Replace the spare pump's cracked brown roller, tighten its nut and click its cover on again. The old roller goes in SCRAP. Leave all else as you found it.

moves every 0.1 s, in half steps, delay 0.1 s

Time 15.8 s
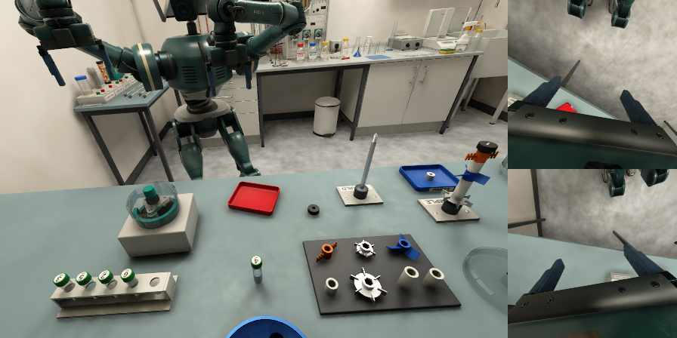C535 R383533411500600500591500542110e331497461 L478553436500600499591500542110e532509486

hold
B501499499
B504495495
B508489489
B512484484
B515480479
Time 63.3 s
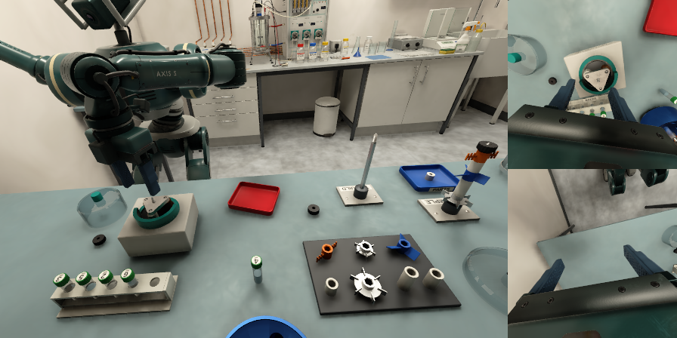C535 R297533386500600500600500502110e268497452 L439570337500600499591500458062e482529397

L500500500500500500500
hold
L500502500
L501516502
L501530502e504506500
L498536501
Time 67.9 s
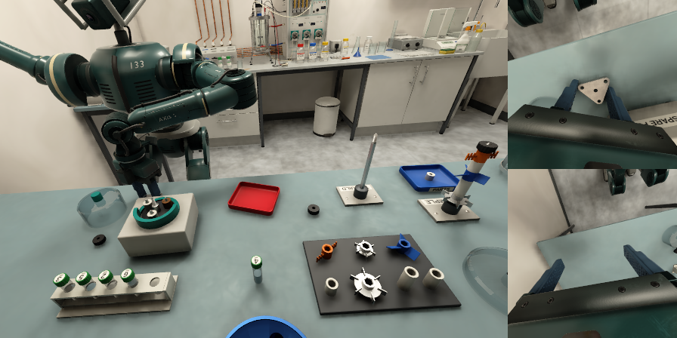C535 R297533386500600500600500502110e268497452 L419605367500600499590499456056e487543399

hold
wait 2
L500480500
L500458500
L501438497
L505426496
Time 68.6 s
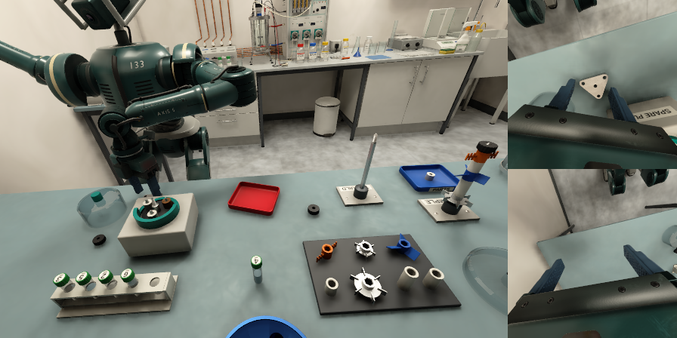C535 R297533386500600500600500502110e268497452 L419599367500600499590499456062e487541399

L511420489
L516422481502500499493
L523434471502508499500e502468506
L529446465500516500481e502472506
L538460459500524500500
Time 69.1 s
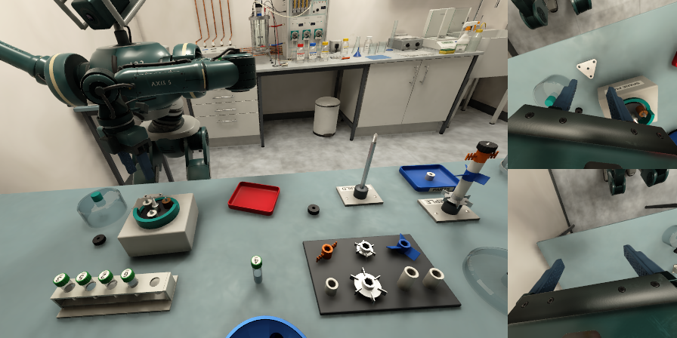C535 R297533386500600500600500502110e268497452 L424579362500600500588500453051e488532400

L543472455500532500478
L546480447500536500500
L552486441500536500500
L554496440500534500500
L554500442497532499500
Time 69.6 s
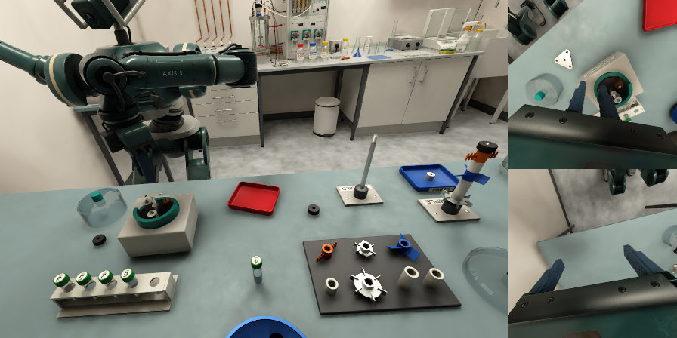C535 R297533386500600500600500502110e268497452 L437572349500600501570501429025e489530401

L544500453497526499500
L530500467500520500500
L515502483
hold
L500500500
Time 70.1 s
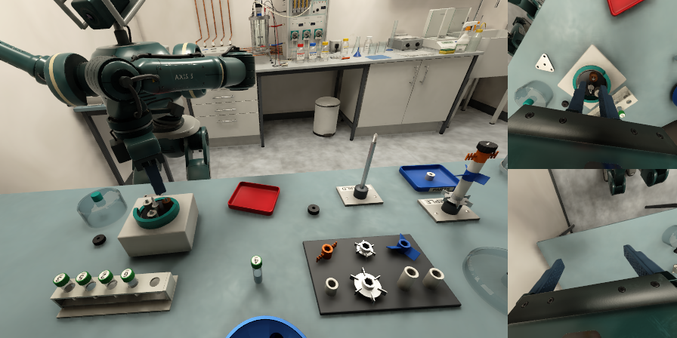C535 R297533386500600500600500502110e268497452 L445573340500600500556500417025e487531400

hold
L500502500
L500518500
L502534499
L502542499e505512502
L500540500
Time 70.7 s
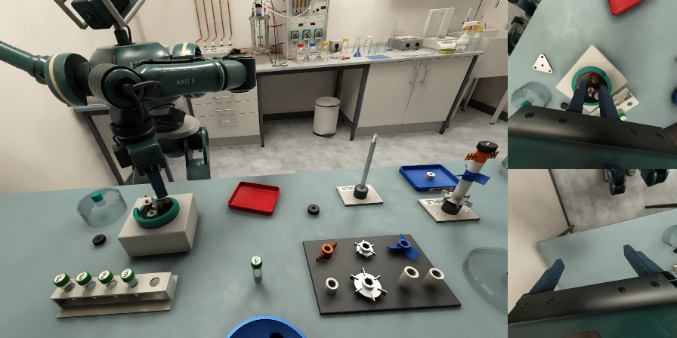C535 R297533386500600500600500502110e268497452 L445576340500600500556500417025e488533400

L498534501
L500528500
L502516499
L500506500
hold
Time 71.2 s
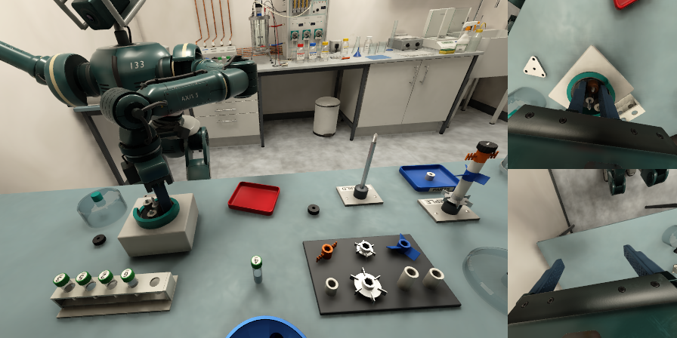C535 R297533386500600500600500502110e268497452 L445585339500600500556500417025e489536400

L500500500500500500489
hold
hold
hold
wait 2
L500482500
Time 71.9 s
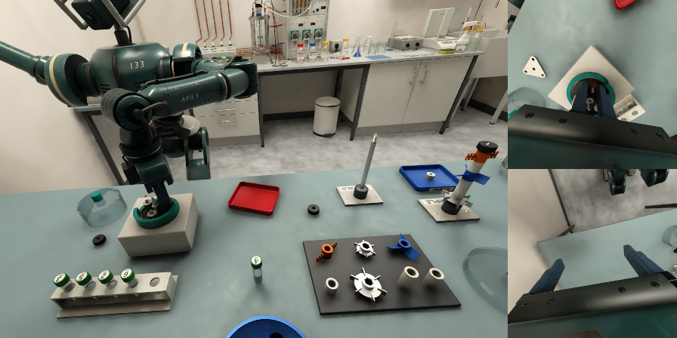C535 R297533386500600500600500502110e268497452 L445585339500600500556500417018e489536400

L498464501
L496448501
L493440503
L483448511
L469464519
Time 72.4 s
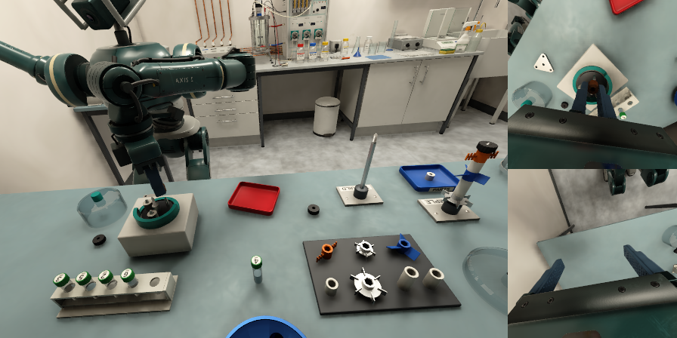C535 R297533386500600500600500502110e268497452 L444573340500600500557500418018e488532400

L452480530e490482497
L437492538
L431498542
L436502540
L450500531
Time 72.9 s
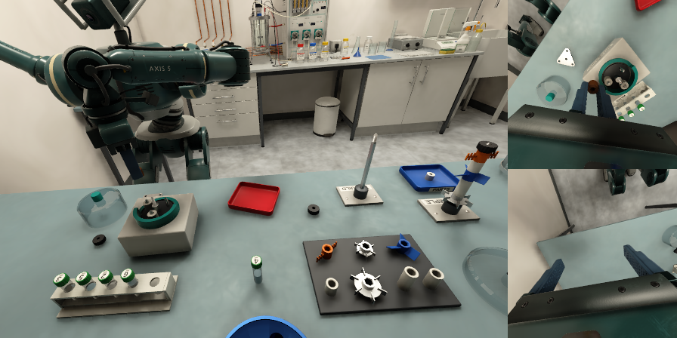C535 R297533386500600500600500502110e268497452 L429569349500600500556499417018e484528399

L464500523
L483500511
hold
hold
L500500500
B499502500
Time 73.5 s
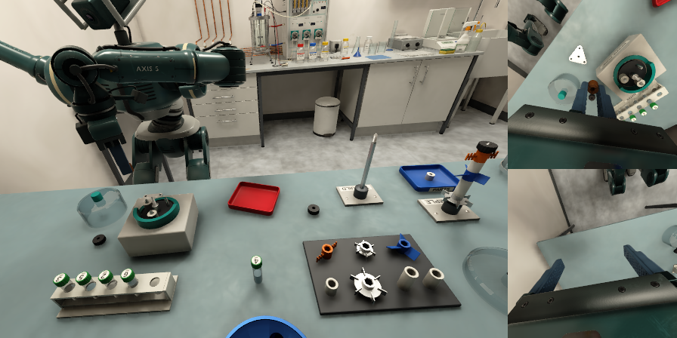C535 R297533386500600500600500502110e268497452 L423569353500600500556500417018e482528397

B499506500
B498511500
B497515501
B496519501
B496523501
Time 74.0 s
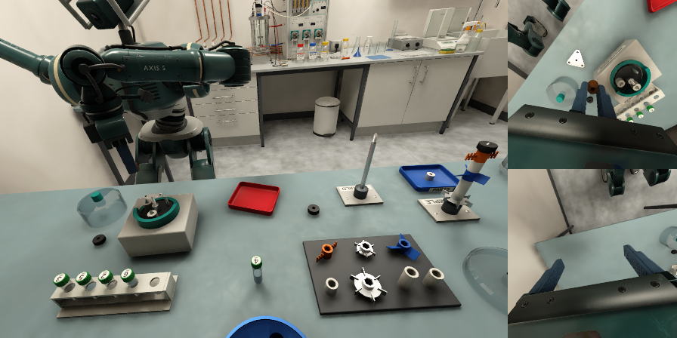C535 R301533386500600500600500503110e272497453 L427569354500600500557500418018e486528398

B495526500
B494529500
B494531501
B494534501
B493535501
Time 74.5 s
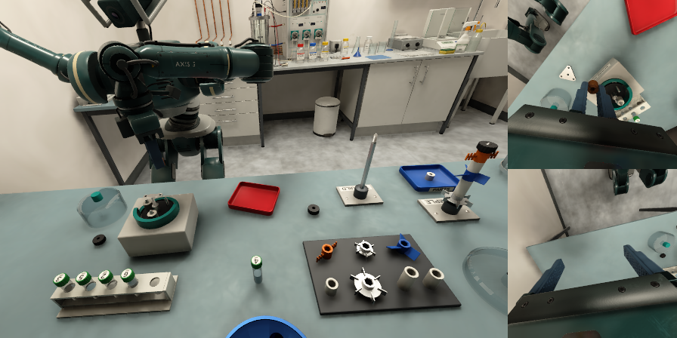C535 R316533390500600500600500503110e287497456 L442569358500600500557500418018e501528402

B493537501
B493537501
B493538501
B493538501
L500500500 B493536501
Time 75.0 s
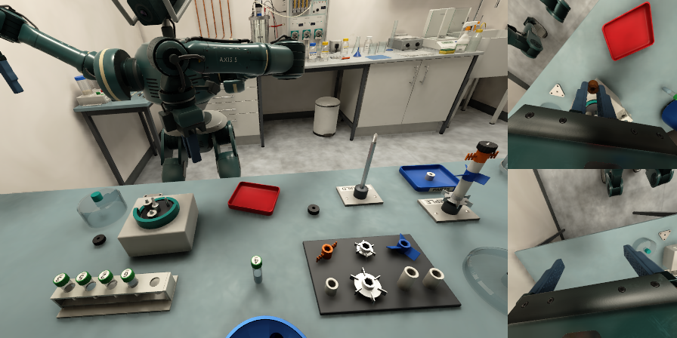C535 R336533394500600500600500503110e307497460 L462569362500600500557500418018e521528406

B493535501
B493533501
B494531501
B495528501
B495526500
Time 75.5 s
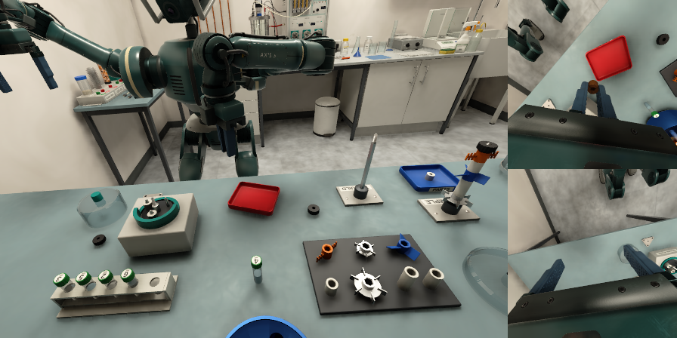C535 R355533398500600500600500504110e326497464 L482569367500600500557500418018e540528411

B496523500
B496518500
B497514501
B498510501
B499506500
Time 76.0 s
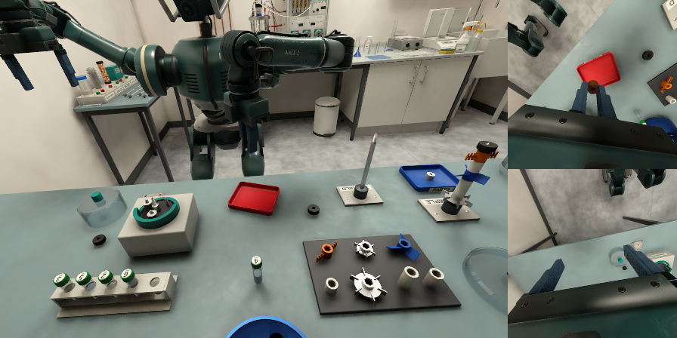C535 R367533400500600500600500504110e337497466 L493569369500600500557500418018e552528414

hold
hold
hold
hold
L500514500
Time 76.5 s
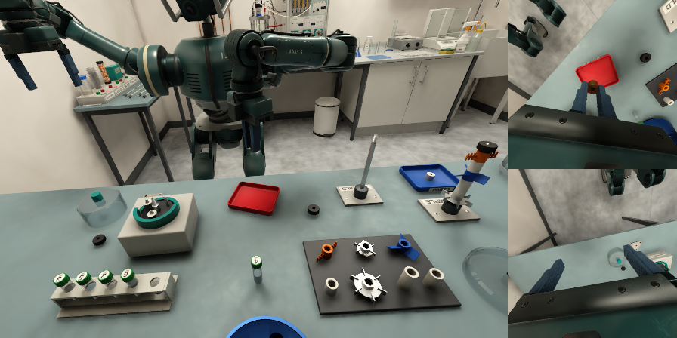C535 R368533401500600500600500504110e339497467 L494569370500600500557500418018e553528414

L498530501
L498552501
L498566501
L498574501
L500572500
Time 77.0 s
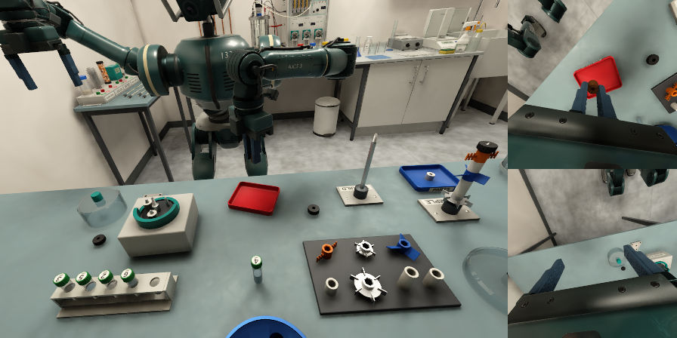C535 R368533401500600500600500504110e339497467 L494580370500600500558500418018e554534414

L500556500
L500536500
L500518500e500502500
hold
L500500500
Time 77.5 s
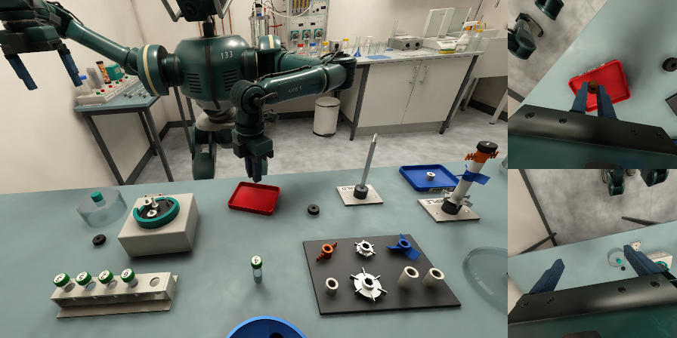C535 R368533401500600500600500504110e339497467 L494593369500600500558500418018e555540414

hold
L501502497
L499510486
L497522475
L498534479
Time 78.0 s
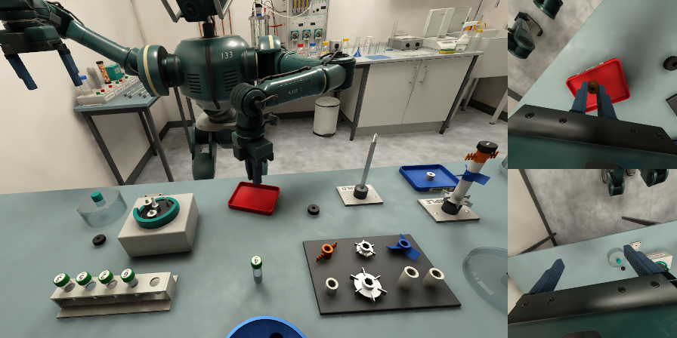C535 R368533401500600500600500504110e339497467 L494594367500600500558500418018e554540413

L498538490
L500534496
L500528500
hold
L500504500
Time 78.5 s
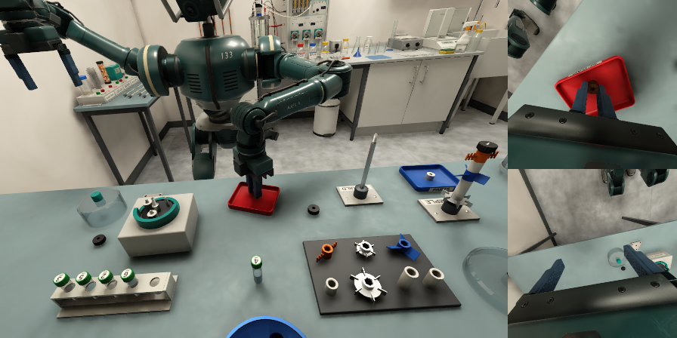C535 R368533401500600500600500504110e339497467 L494603365500600500558500418018e552544412

hold
hold
L500502500500500500513
hold
hold
hold
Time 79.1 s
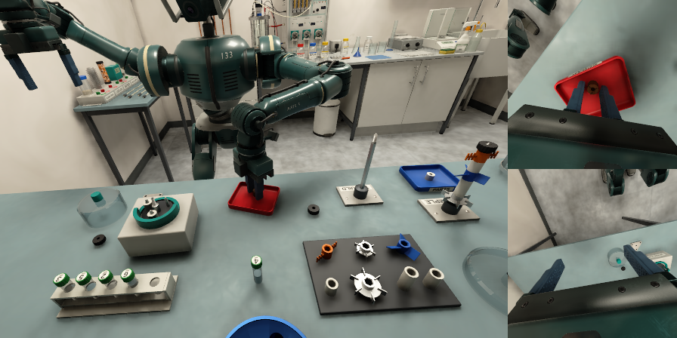C535 R368533401500600500600500504110e339497467 L494603365500600500558500418031e552545412

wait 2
L500480500498498501500
L500458500500496500500
L500434500500494500500e497464499
L499420498500492500500
L500414500500492500500
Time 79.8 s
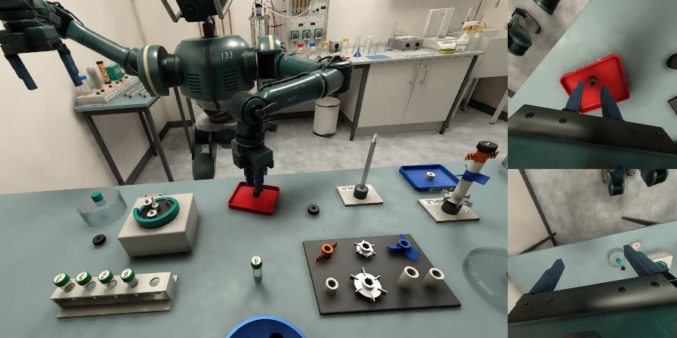C535 R368533401500600500600500504110e339497467 L494595365500600500560500420031e552540412

L500412500500492500500
L502412499500492500500
L502412499500490500500e490452502
L508414499500490500500
L519416499500490500500
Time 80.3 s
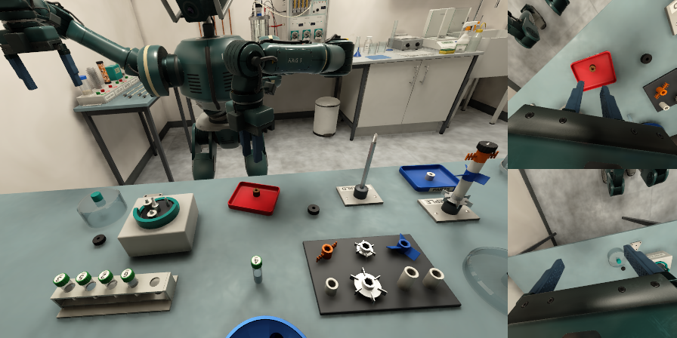C535 R368533401500600500600500504110e339497467 L494571365500600500566500425031e551529413

L537424501502490499500
L555432502502488499500e521454526
L574446503500486500500e536456535
L592458504500486500500e547466544
L603480504500488500500e552484544
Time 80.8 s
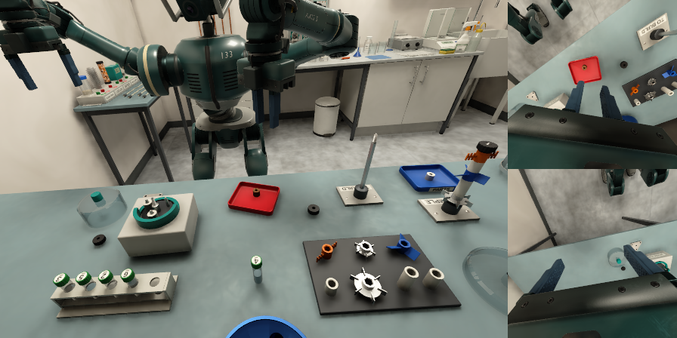C535 R368533401500600500600500504110e339497467 L506551366500600500574500433031e555518418

L609492504500488500500e554498543
L610498506500490500500
L607500505499490498500
L607502505499490498500
L609502504502490499500
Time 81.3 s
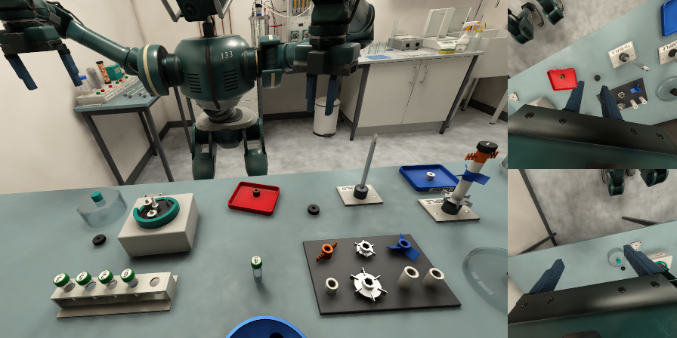C535 R368533401500600500600500504110e339497467 L535548368499600499581500441031e569518430

L610500506500488500500
L608500507499488498503e526502533
L607498505499490498500
L607498503500490500500
L609502504500490500500
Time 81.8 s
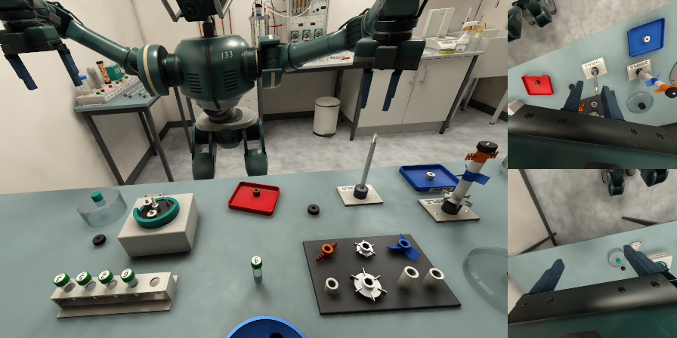C535 R368533401500600500600500504110e339497467 L565548369500600500586500450034e577520438

L610502506499490498500
L610502506501488497500
L607508505501488497500
L600524503499488498500
L591542503499488498500
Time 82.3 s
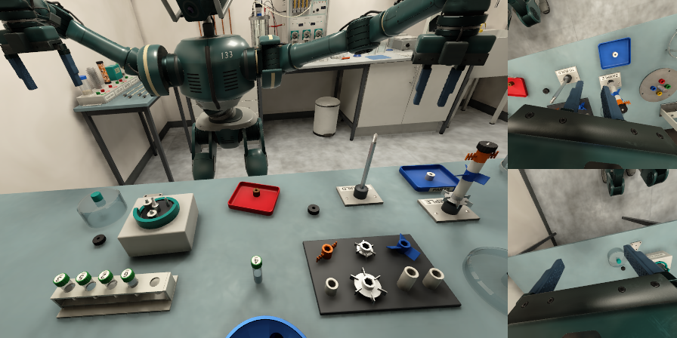C535 R368533401500600500600500504110e339497467 L594549371499600500591501459034e577522438

L572564502499488498500
L554584500499486498500e507528497
L535598501499486498500
L515604500499488498500
L504604500500490500500
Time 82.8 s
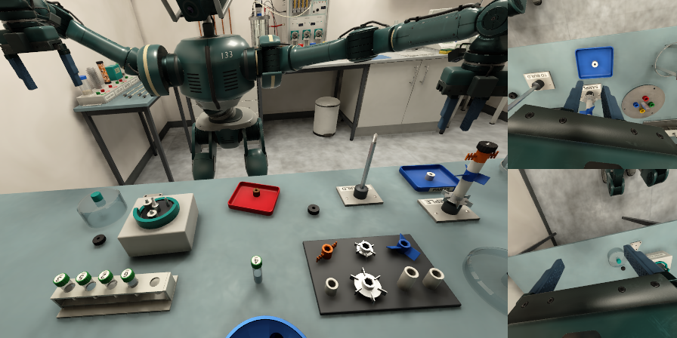C535 R368533401500600500600500504110e339497467 L612568372500600500596500471034e578528437

L500594500500490500500
L499572498
L500548500498496501500
L500524500
hold
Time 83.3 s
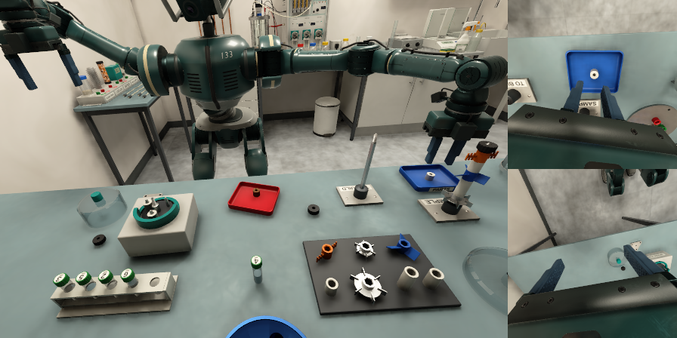C535 R368533400500600500600500504110e339497467 L613590372500600500597500478034e581538440

hold
hold
hold
L501516504
L503534507502500499500
L505542507
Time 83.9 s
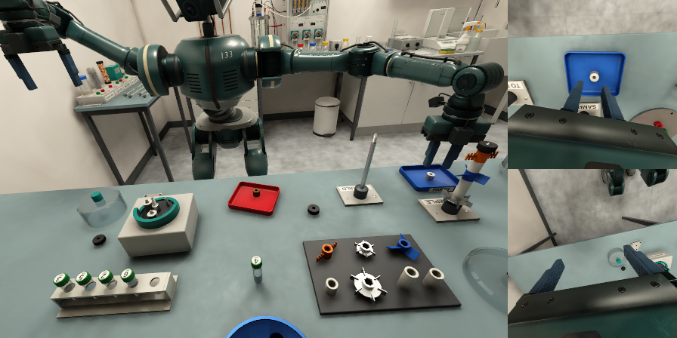C535 R368533401500600500600500504110e339497467 L613593372500600500598500478034e582539440

Re500500500 L503540503e501508504
L501534502
L501526502
L500516500
hold
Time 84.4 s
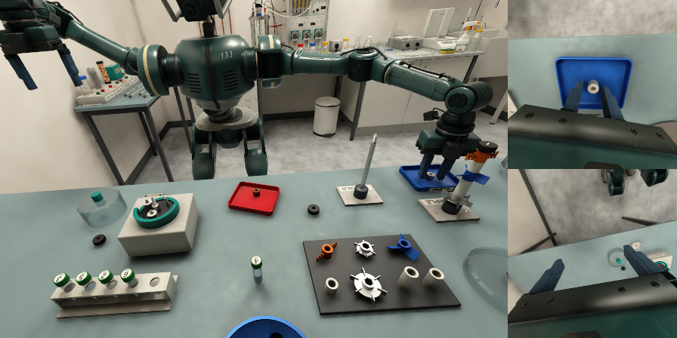C535 R368533401500600500600500504110e339497467 L614603373500600500598500478034e582542441

hold
L500498500500500500479
hold
hold
hold
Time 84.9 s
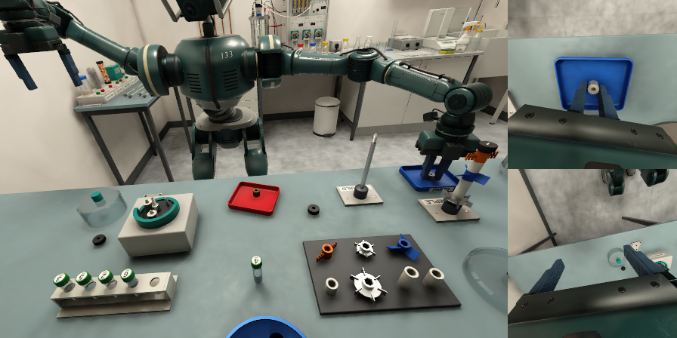C535 R368533401500600500600500504110e339497467 L614603373500600500598500478018e582542441

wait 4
L500482500
L500460500
L500438500
L500422500
L500414500
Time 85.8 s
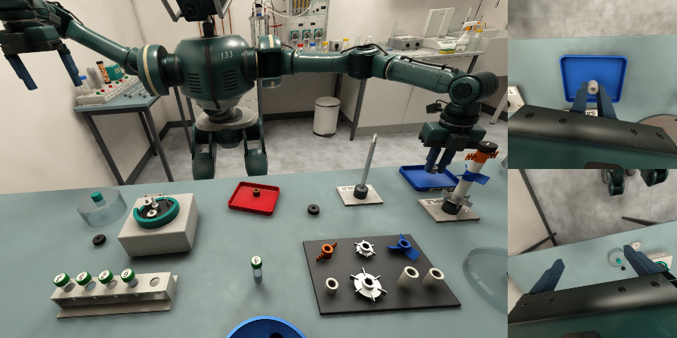C535 R368533401500600500600500504110e339497467 L614595373500600500598500478018e582539441

L499412498
L499414498
L497414499
L491416499e481456486
L481418497
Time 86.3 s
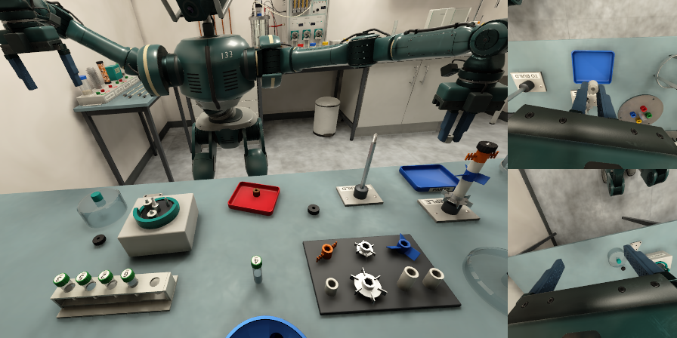C535 R368533401500600500600500504110e339497467 L614571373500600500598500478018e579531438

L467422494
L451432491500504500500
L430446487500514500500
L412460485500522500500
L399478484500522500500
